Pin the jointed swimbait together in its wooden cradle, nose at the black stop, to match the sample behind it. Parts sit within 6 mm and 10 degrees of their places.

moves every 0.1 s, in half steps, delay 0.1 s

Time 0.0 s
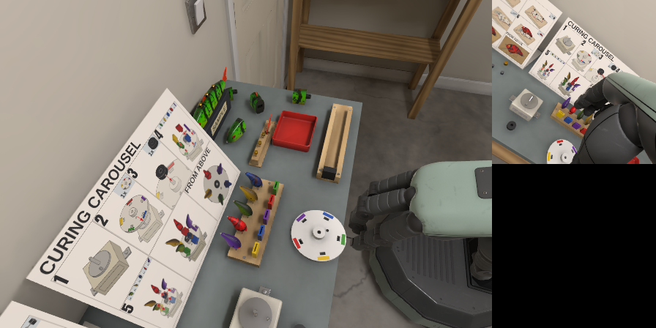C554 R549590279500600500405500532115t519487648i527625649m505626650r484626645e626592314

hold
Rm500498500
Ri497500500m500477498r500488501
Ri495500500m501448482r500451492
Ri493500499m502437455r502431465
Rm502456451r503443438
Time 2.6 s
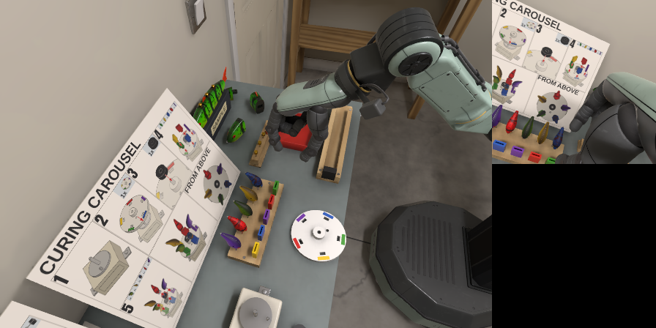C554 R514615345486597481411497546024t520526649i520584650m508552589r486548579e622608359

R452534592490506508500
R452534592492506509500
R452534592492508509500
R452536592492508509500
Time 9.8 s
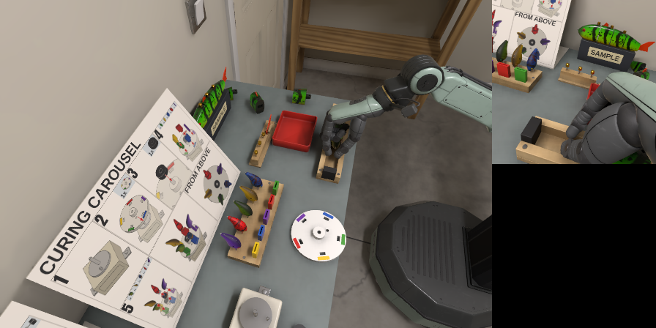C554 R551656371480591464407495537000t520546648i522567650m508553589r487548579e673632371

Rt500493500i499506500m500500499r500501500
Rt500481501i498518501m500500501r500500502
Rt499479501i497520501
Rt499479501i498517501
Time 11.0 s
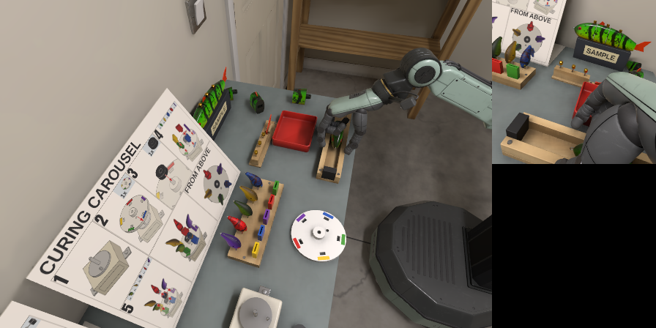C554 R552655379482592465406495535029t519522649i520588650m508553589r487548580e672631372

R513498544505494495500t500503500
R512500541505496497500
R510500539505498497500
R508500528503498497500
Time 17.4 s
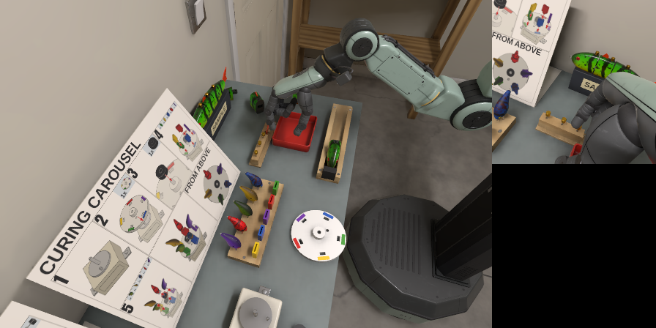C554 R519641381487594468405498531028t520523649i519589650m508552589r487548580e631629382

hold
hold
hold
hold
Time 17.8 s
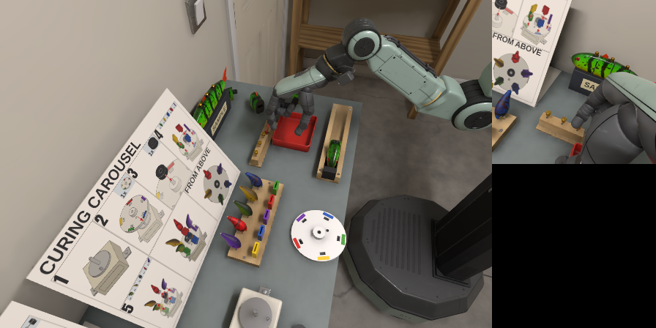C554 R518641381487594468405498532028t520523649i519589650m508552589r487548580e631629382

hold
R497500514498516500500
R490500528496530501500
R487500530496534501500
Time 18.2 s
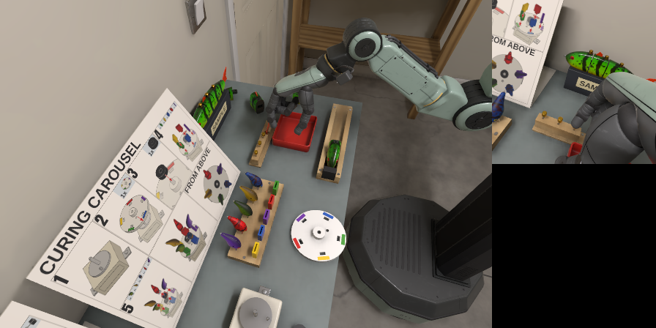C554 R518641383485594469408498539028t520523649i519589650m508552589r487548580e631629382

R490500528498536502500
R493500525498538502500
R493500523498538502500
R493502521498536502500
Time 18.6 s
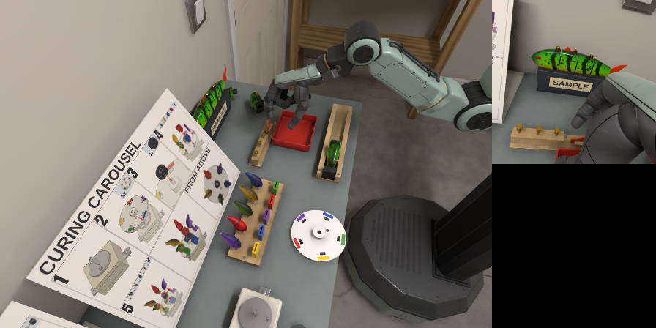C554 R516641390475592471423499563028t520523649i519589650m508552589r487548580e632630381

R493502521497536503500
R493500521497536503500
R494500519498536502500
R492500517500536502500
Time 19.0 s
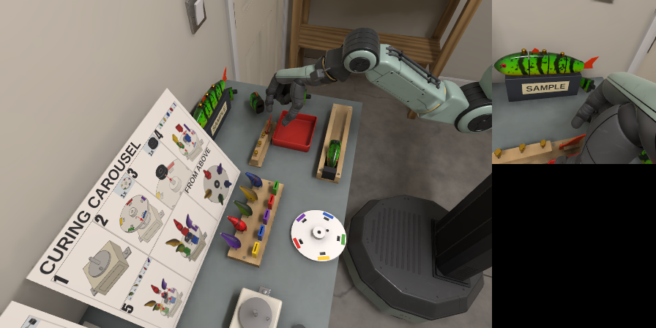C554 R514641395465591478446500584028t520523649i519589650m508552589r487548580e630629380

R492500519499536504500
R492500517499536504500
R494500517499536504500
R494500517499536504500
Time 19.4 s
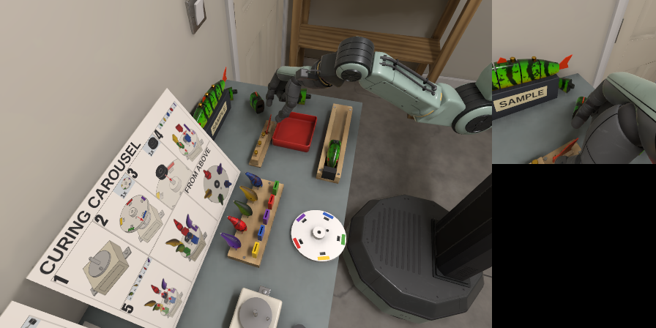C554 R512641399458590487468499595028t520523649i519589650m508552589r487548580e628628379

R492500517500536502500
R492502517500536502500
R492500517499536504500
R492500517499536504500
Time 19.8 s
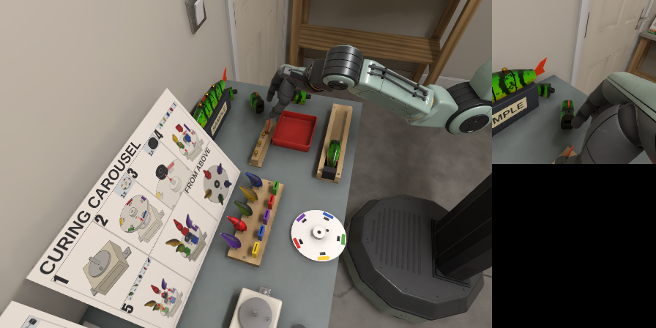C554 R510641404453588500499500600028t520523649i519589650m508552589r487548580e620626377

R492500517499536504500
R492502517500536502500
R493502515500536502500
R490500516501536504500
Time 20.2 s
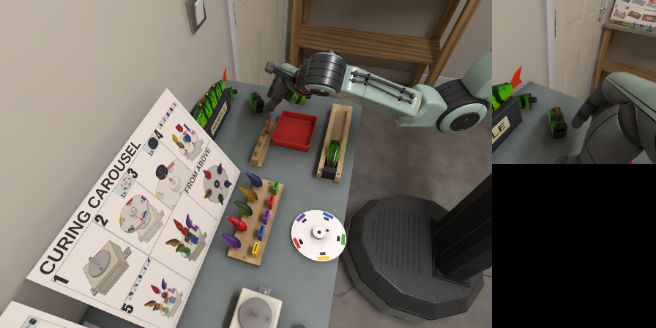C554 R508641408452587513527501596028t520523649i519589650m508552589r487548580e612622375

R490498516501536504500
R490500518502536502500
R490500518502536502500
R490500520502536502500
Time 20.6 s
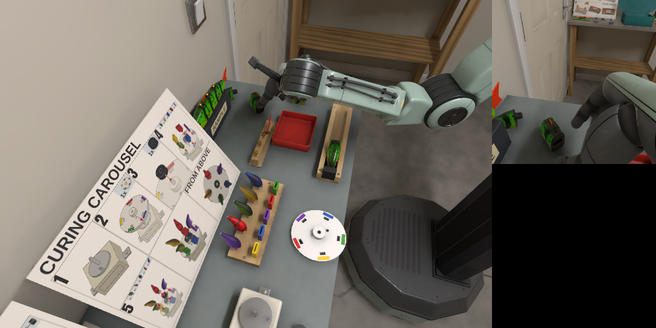C554 R507641412454585525549501587028t520523649i519589650m508552589r487548580e605618375

R490500520502536502500
R490500520502536502500
R490500520502536502500
R487500524502536502500
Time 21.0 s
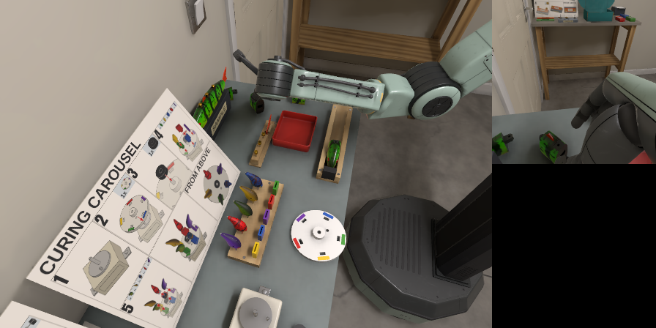C554 R504641418463584540574501567028t520523649i519589650m508552589r487548580e590608375

R486500526502536502500
R486500528502534502500
R486500526502530502500
R491498514502518502500
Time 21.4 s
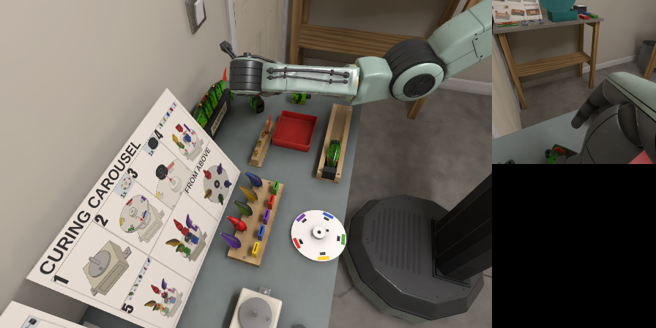C554 R502641424473582550589501546028t520523649i519589650m508552589r487548580e577594378

hold
hold
hold
R498522502
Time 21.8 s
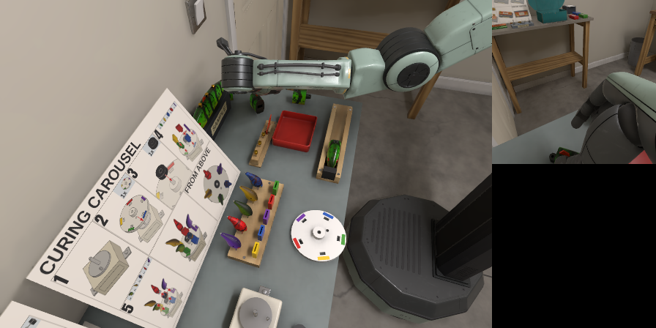C554 R501641425474582551590502544028t520523649i519589650m508552589r487548580e576592378

R495544503498500498500
R496550501
R496548499
R498542500
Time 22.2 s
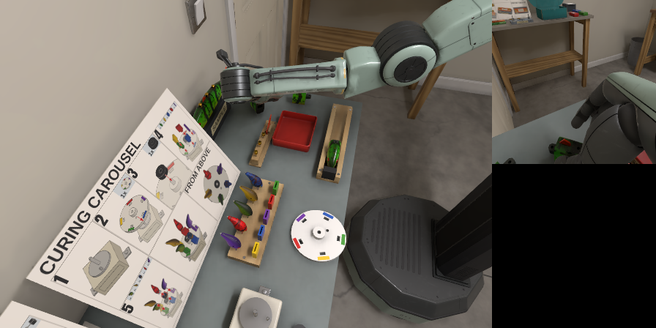C554 R501651425475582551590501543028t520523649i519589650m508552589r487548580e573588379

R500534500
R500520500
hold
hold
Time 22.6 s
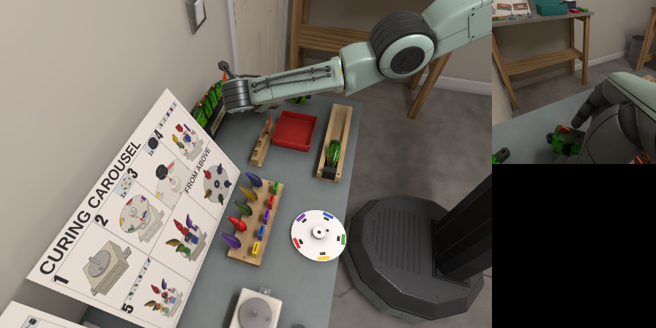C554 R500656425474582551590501543028t520523649i519589650m508552589r487548580e570584379

hold
Rt500502500i500499500
Rt500505500i500495500
Rt500509500i501492500
Rt500510500i501490500
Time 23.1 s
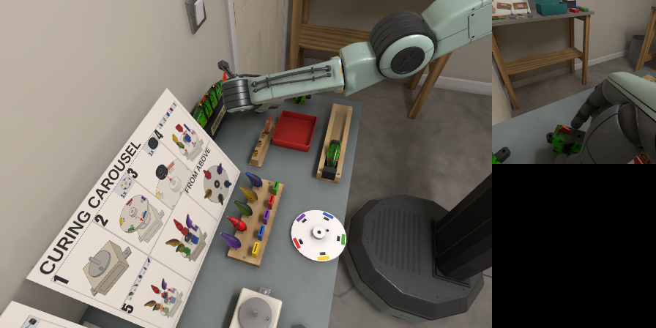C554 R501656425474582551590501543024t520526649i520586650m508552589r487548580e570584379

Rt500511500i501489500
Rt500510500i501489500
Rt500501499i500498499
R500502500t501505497i501494497m500500498r500500497
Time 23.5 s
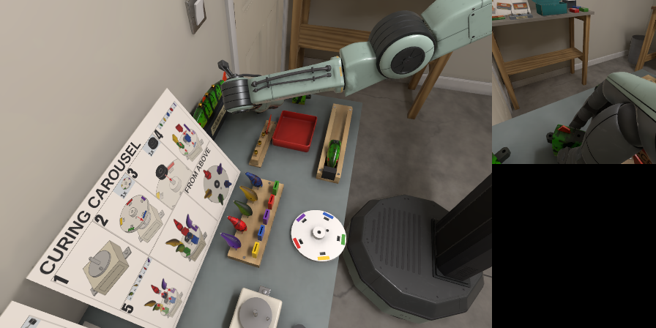C554 R501656425474582551590501543013t520533650i520579651m508552589r487548580e570584379

Rt501511496i502489496m500500496r500500496
hold
R500496500t501512497m500500496r500500496
R500474500i501489497m500500496
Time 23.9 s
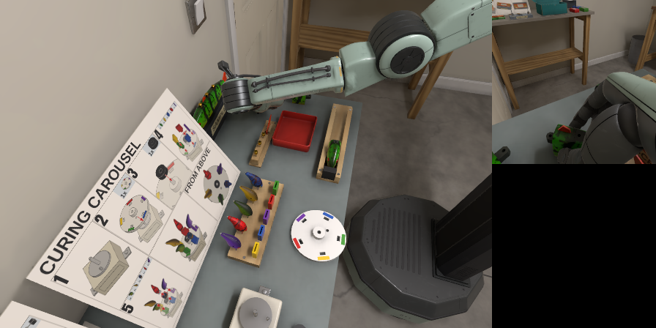C554 R500656425474582551590501544012t520534648i521578650m508552586r487548576e570584379

R502452500m500500496r500500497
R507438495m500500496r500501497
R514432493
R516446491502492500500m500500496r500501497
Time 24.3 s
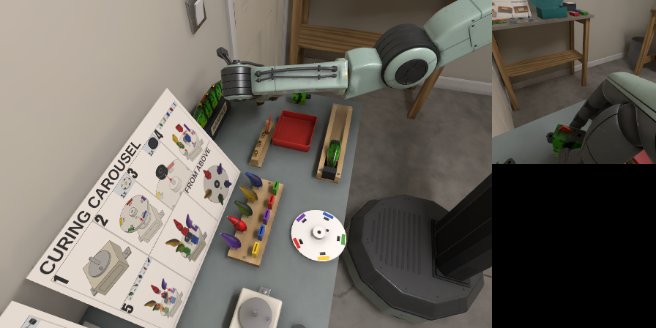C554 R502643424474583550590502544012t520534648i520578650m508552580r487549571e576592378

R518470492502482500500
R520484492502474500500m500501497r500501497
R521488490502468500500
R522492491502466498500
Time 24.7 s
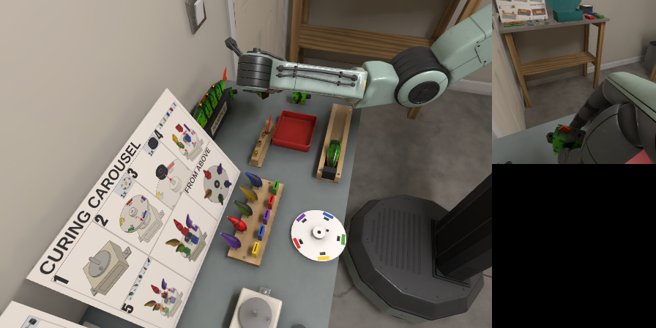C554 R505638422465582544580502560013t520534648i520578650m508553576r487550568e588606377

R524496491502464498500
R522498491502464500500m500501500r500501500
R522498491502464500500
R522498491500464500500
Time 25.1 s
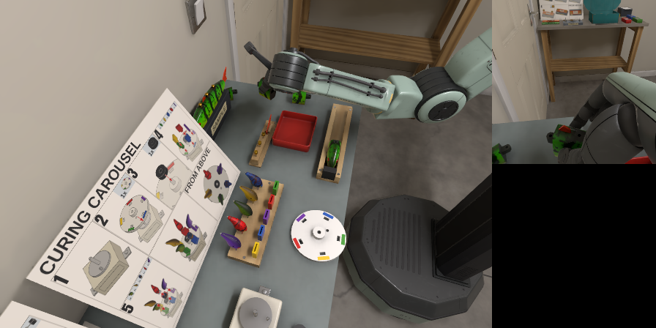C554 R510637419454582533560501580013t520534648i520578650m508554576r487551568e603617376

R522500491500466502500
R521500490502466502500
R520500492502464500500
R520500492500464500500
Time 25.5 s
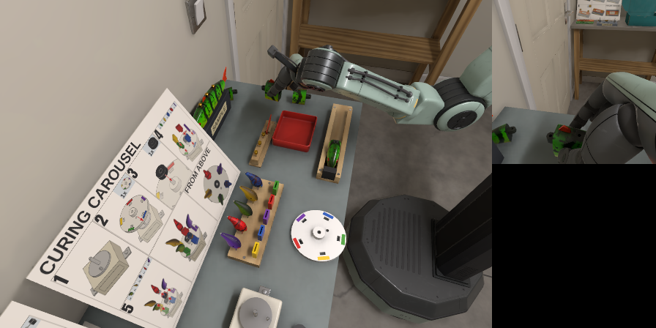C554 R514637417447582522540501592013t520534648i520578650m508554576r487551568e613623377

R520500492500464500500
R518500492500464500500
R518500494500464502500
R518500494500464502500
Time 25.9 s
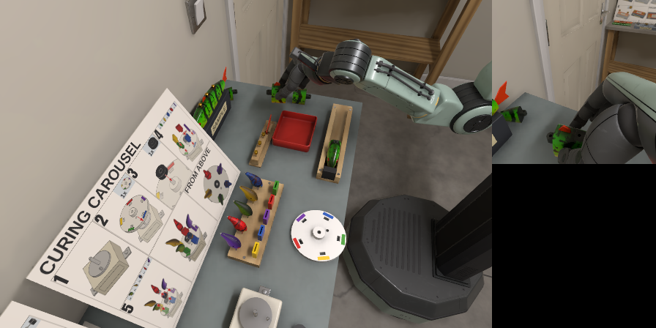C554 R518637414444582506513502599013t520534648i520578650m508554576r487551568e626628378

R518500492500464500500
R518500492500464500500
R518500494500464502500
R518500492500464502500
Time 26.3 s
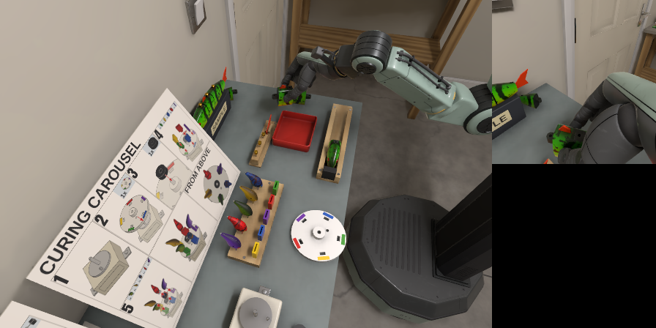C554 R522637411444582488481502598013t520534648i520578650m508554576r487551568e639631380

R518500492500464500500
R516500493500464500500
R516500493500464502500
R516500491500464502500
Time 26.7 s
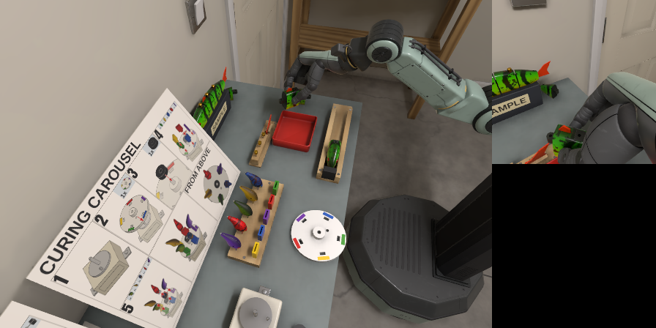C554 R526638409450582473455501589013t520534648i520578650m508554576r487551568e646632381

R516498491500464500500
R516498491500464500500
R519500490500464500500
R519500490498464500500
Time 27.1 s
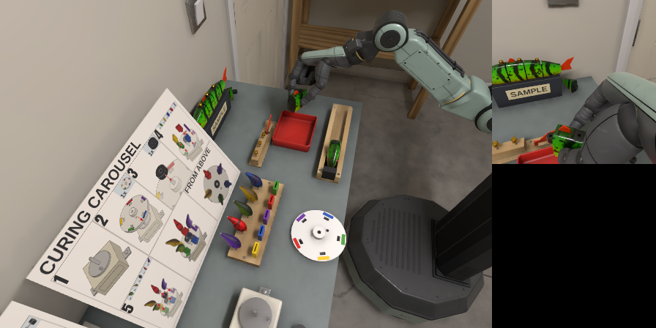C554 R530637406459582460432501573013t520534648i520578650m508554576r487551568e648632382

R519500490498464500500
R519500488500464500500
R519500488500464500500
R519500486500464500500
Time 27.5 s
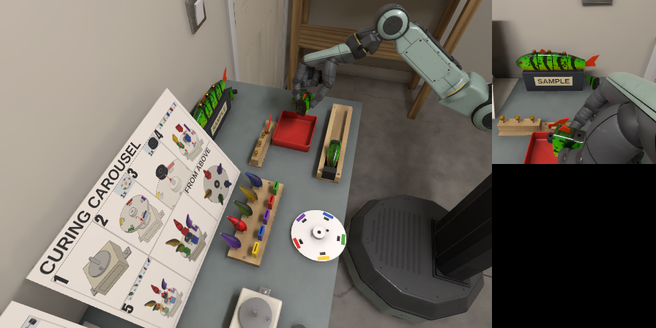C554 R535638403471582451414501551013t520534648i520578650m508554576r487551568e647632384

R524500485500464500500
R531500480498468500500
R546500469498482498500
R562502460500494498500
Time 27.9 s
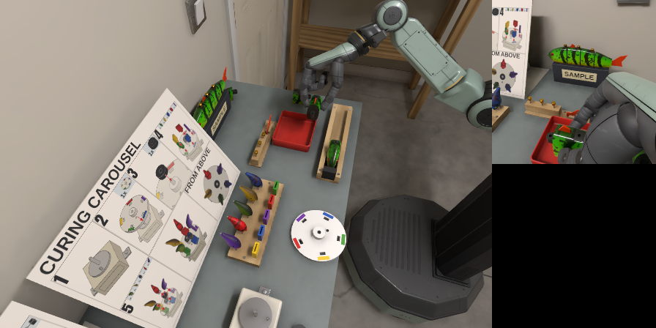C554 R541637399482582445405501532013t520534648i520578650m508554576r487551568e646632385

R572510450
R570522452
R543536470498500500500
R517540489
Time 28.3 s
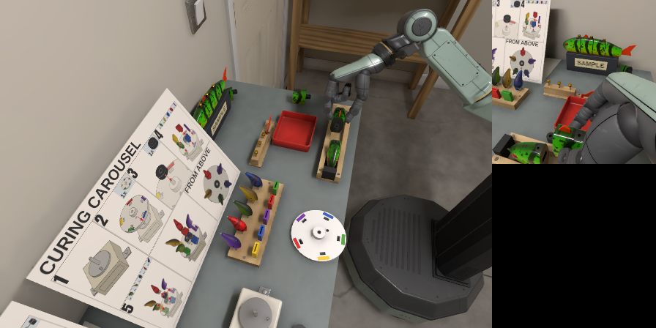C554 R556641388483582446405501531013t520534648i520578650m508554576r487551568e661633376

R502526498
R500508502
hold
hold
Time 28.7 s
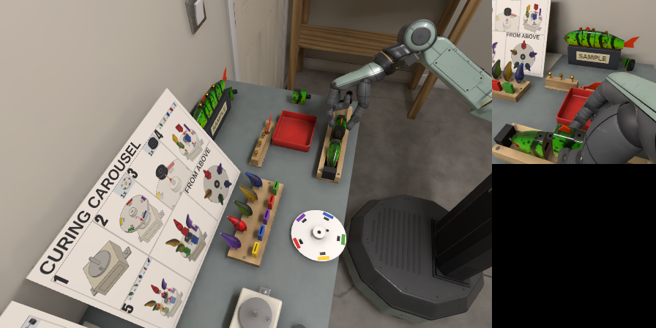C554 R556646388483582445405502531013t520534648i520578650m508554576r487551568e665632374

R498518500
R496536499502502498500
R498538500
R500532498500502500500
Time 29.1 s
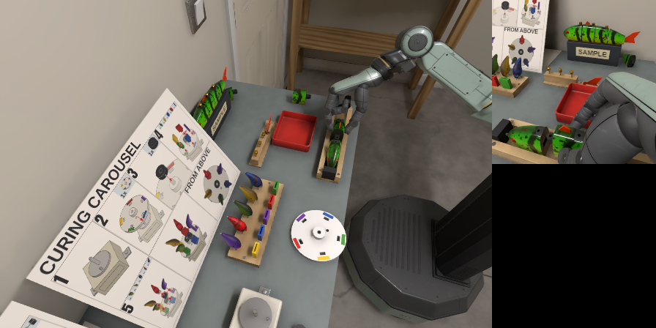C554 R556651388484583446405502532013t520534648i520578650m508554576r487551568e666632373

R498518489
R494506478
R493502476
R492502478
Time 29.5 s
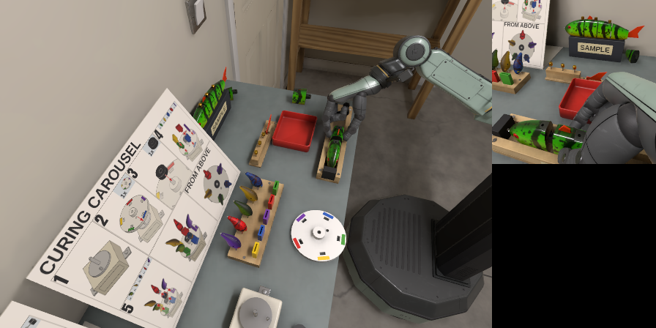C554 R555654385483582446405502532013t520534648i520578650m508554576r487551568e668632372

R495500487
R499500494
Rt503511498
hold
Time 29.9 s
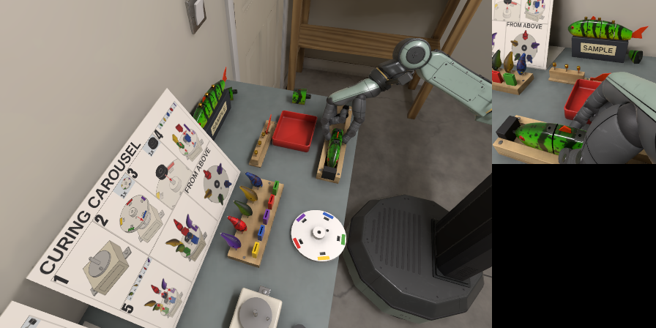C554 R554654383483582446405502533013t519534648i520578650m508554576r487551568e669632373

Rt502508498i501491498
Rt501503499i501497499
Rt500499500i500501500
hold
R500502498t500499500
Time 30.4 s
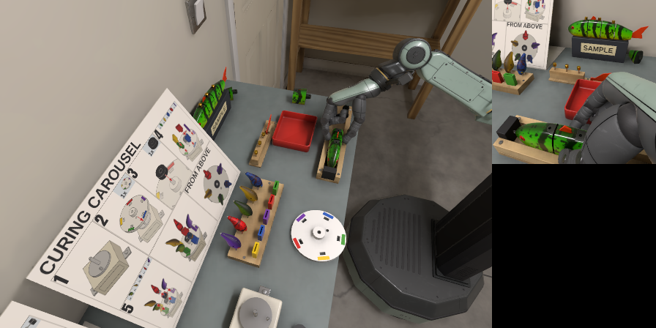C554 R554654383483582446405502532015t519533648i520580650m508554576r487551568e669632373

Rt500499500i500501500
Rt500497500i499503500
Rt500493500i499507500m500499504r500499503
Rt501494500m500498508r500498507
Rm500498509r500497508
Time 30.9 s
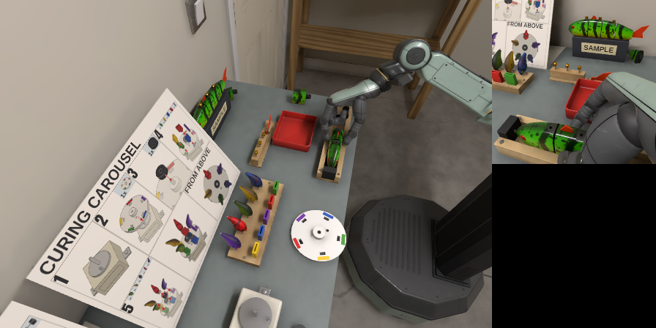C554 R554654382483582446405502532021t518529648i520584650m508554577r487551568e669632373

Rm500500507r500499507
Rt500499500m500500505r500499505
R500496500t500499501r500500503
R500474500m500500502
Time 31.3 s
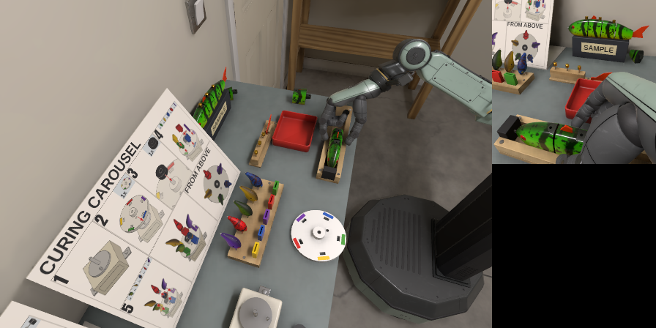C554 R554654382483582446405502532026t519525648i519588650m508552588r487548579e669632373

R498450502
R496444507504494501500
R493450513510486502500
R490462516516478503500
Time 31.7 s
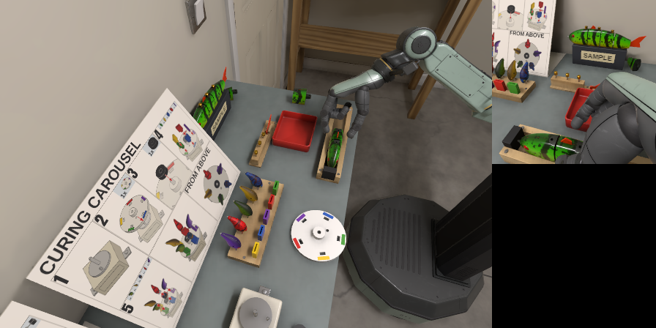C554 R554644384484584447405500530026t519525649i519588650m508552589r487549579e663633375

R488472520520472504500
R487480522520470504500
R486486526520470504500
R488490528519470506500m500500501
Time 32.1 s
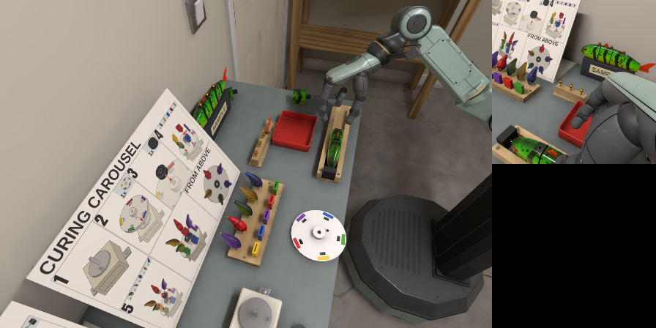C554 R552639389491590458401494509026t519525649i519588650m508552589r487549579e652633381

R488494528519470506500
R488496528519470508500
R488498528519470508500
R487500530519470508500
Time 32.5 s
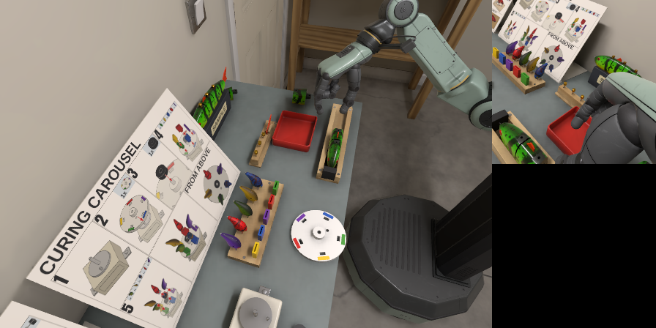C554 R549638395494595470402489484026t519525649i519588650m508552590r487549579e644632386

R487500530519470508500
R487500530518472510500
R487498532516472512500
R489498534516470510500
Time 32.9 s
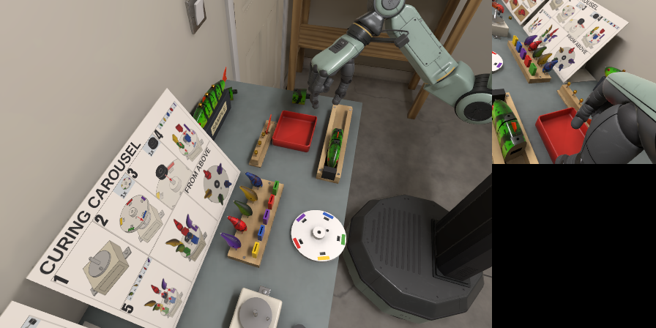C554 R547638402493598481408487464026t519525649i519588650m508552590r487549579e639631389

R489500534516470510500
R489500534516470512500
R489500534515470514500
R489500532515470514500
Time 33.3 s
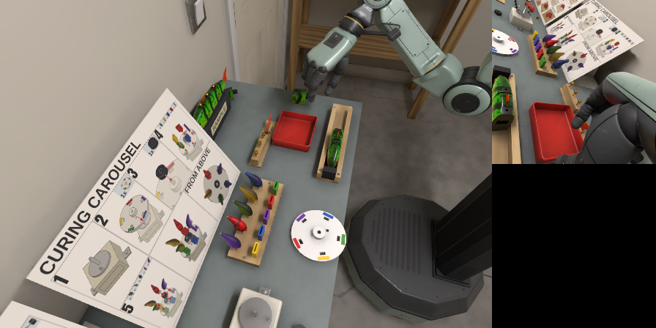C554 R544638411487599492422485439026t519525649i519588650m508552590r487549579e632628396

R489500534516470512500
R486500536515472514500
R486502536515472514500
R488504538515470516500
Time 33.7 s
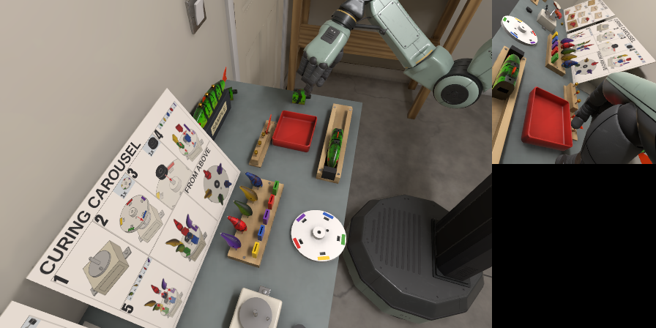C554 R541638419478597500440486421026t519525649i519588650m508552590r487549579e627626401

R488506538515470516500
R489508534515472516500
R489510530513472515500
R492508529511474515500
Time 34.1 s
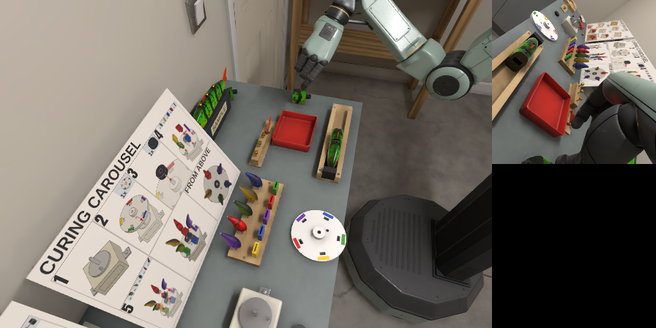C554 R538639427466594504461490409026t519525649i519588650m508552590r487549579e624623406

R492508527511476515500
R495506515506486510500
hold
R500500500
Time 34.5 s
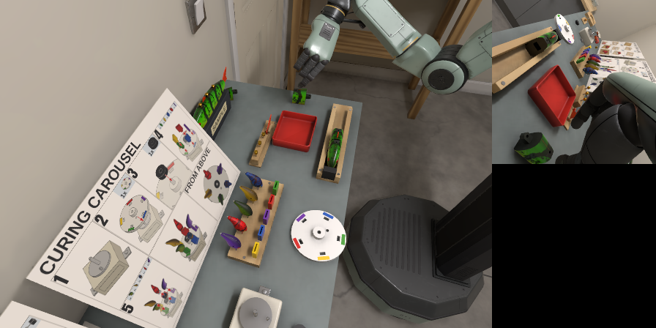C554 R536641432457590504475492403026t519525649i519588650m508552590r487549579e623622408

hold
R500502500
R500522502502500498500
R499542504
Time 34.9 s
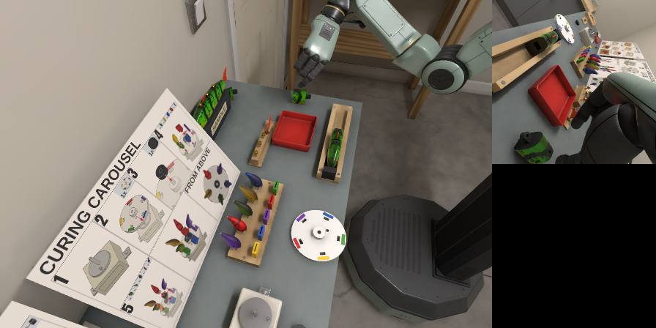C554 R536641432457590504475493403026t519525649i519588650m508552590r487549579e623622408

R498548502
R500548502500502500500
R500544500
R500538500
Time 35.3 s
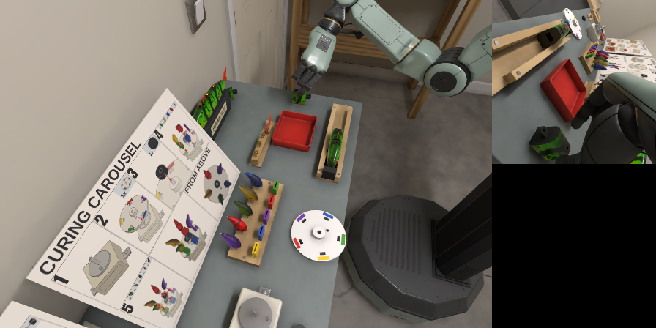C554 R535652432458591505474493404026t519525649i519588650m508552590r487549579e625624406

R500522500
hold
hold
Rt500503500i500499500
Rt500506500i500495500
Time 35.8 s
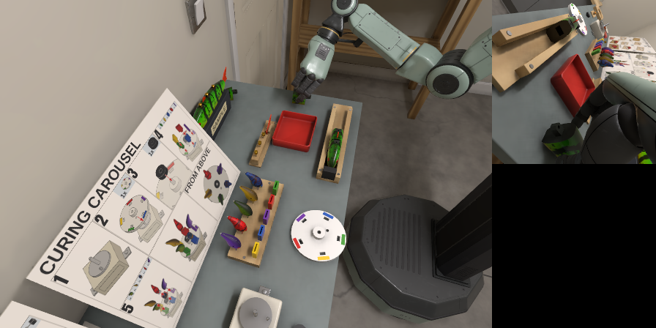C554 R535656432458591505474493404026t519525649i519588650m508552590r487549579e626624406

Rt500509499i501492500
Rt500510499i501490500
Rt500511500i501489500
Rt500509500i501489500
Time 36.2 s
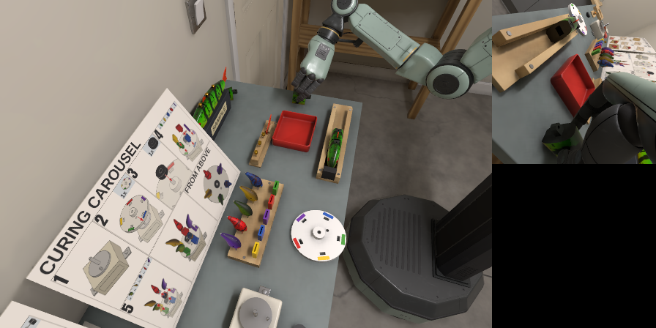C554 R535656432458591505474493404012t519535648i520579650m508552590r487549579e626624406

Rt500500499i500498499
Rt501505497i501493497m500500497r500500498
R500502500t502510496i502489496m500499496r500500496
Rt502512497
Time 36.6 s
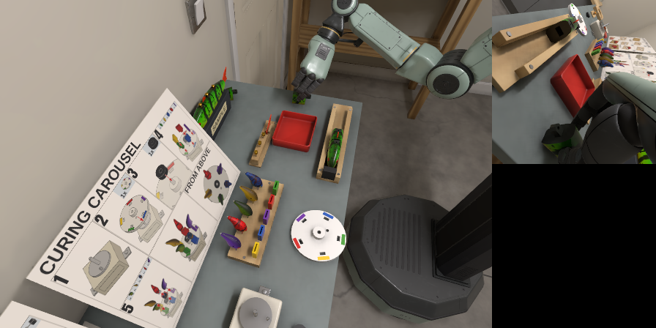C554 R535656432458591505474493404011t519534648i521577650m508552588r487549578e626624406

R500494498t502513497i502489497m500500496r500500497
R500474498m500500496r500500497
R503456497500502500500t501512497m500500496r500500497
R509456488500510500500m500500496r500501497
